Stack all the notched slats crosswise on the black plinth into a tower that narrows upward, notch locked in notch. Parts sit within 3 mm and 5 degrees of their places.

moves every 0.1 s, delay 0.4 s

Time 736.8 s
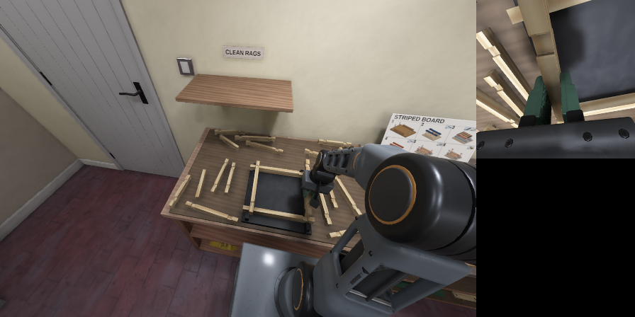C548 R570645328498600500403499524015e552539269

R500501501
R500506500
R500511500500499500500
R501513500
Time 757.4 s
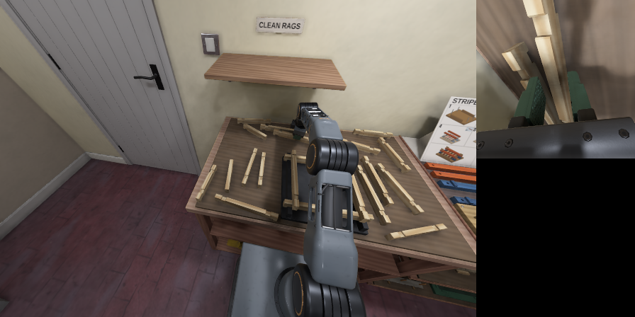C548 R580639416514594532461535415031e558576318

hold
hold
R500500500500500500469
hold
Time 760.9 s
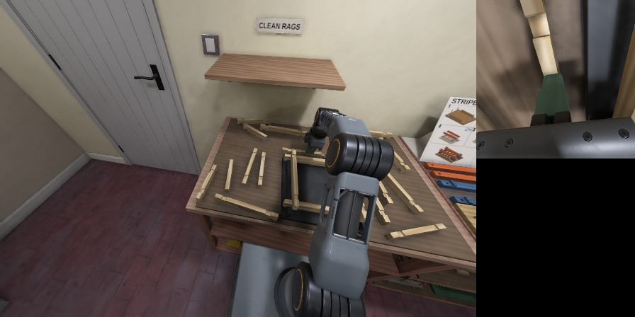C548 R587639385501600501480501402000e564564309

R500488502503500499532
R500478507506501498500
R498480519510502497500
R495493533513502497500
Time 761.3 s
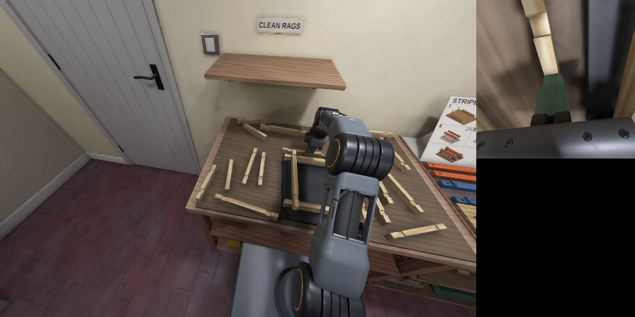C548 R587639385501600500480500402000e564564308

R492509542514502497500
R490515547515502497500
R485512548515502496500
R481502548516501496500
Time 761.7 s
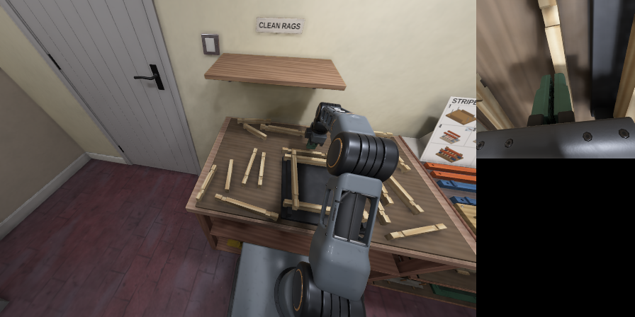C548 R587633389504600508479509403007e562562306

R478494546516501497500
R478492544515502497500
R480492537511502498500
R483493529508501498500
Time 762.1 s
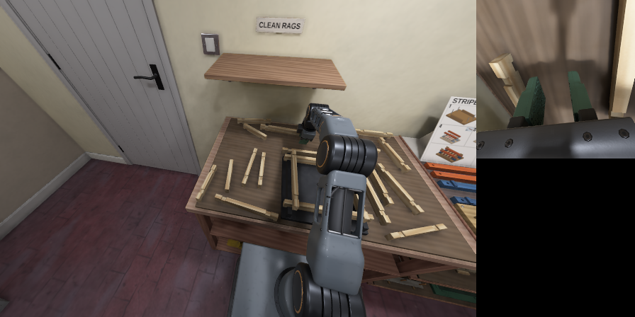C548 R582637407509596528477529407032e560569313

R491496516
R497499506502500500500
hold
hold
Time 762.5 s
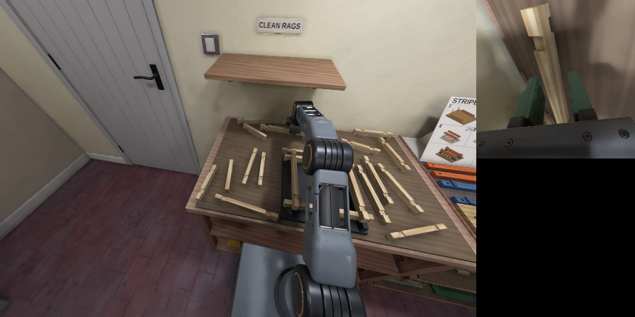C548 R574634425513588546477548415032e556578319

R500507500
R500515500
R501519503
R501517505
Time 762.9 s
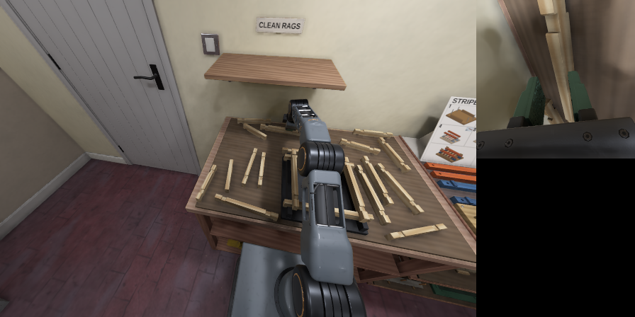C548 R571633429514586549477551417032e555581321

R502514506
R502511505
R501506503
hold
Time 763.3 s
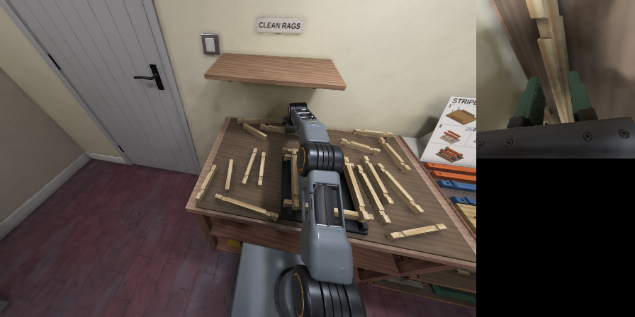C548 R571638430514586549477551417032e555583322

hold
R500500500
R500500500501500500468
hold
